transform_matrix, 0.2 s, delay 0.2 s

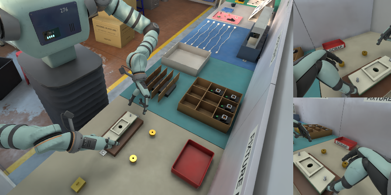R 503 -134 89, -16 56 -81, 92 38 8, 46, tips 13 -1 104, 13 79 105, 6 36 62. L 470 56 88, 5 -60 -80, -100 -4 -3, 47, tips 13 1 105, 13 -80 105, 5 -37 62. Base. Camera 817 -309 657, -45 55 -71, 75 66 3
right matrix: -0.357 0.920 -0.160 0.503 0.732 0.382 0.565 -0.134 0.581 0.084 -0.810 0.089; gripper: 0.046; thumb: 0.013 -0.001 0.104; index: 0.013 0.079 0.105; middle: 0.006 0.036 0.062
left matrix: 0.014 -0.999 0.053 0.470 -0.801 -0.043 -0.598 0.056 0.599 -0.034 -0.800 0.088; gripper: 0.047; thumb: 0.013 0.001 0.105; index: 0.013 -0.080 0.105; middle: 0.005 -0.037 0.062
base: 0.000 0.000 0.000

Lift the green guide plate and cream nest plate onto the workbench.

right matrix: -0.132 0.985 -0.111 0.481 0.709 0.172 0.684 -0.130 0.693 0.012 -0.721 0.068
left matrix: 0.092 -0.992 0.088 0.454 -0.713 -0.128 -0.690 0.043 0.695 0.001 -0.719 0.064; gripper: 0.046; thumb: 0.013 0.001 0.104; index: 0.013 -0.079 0.105
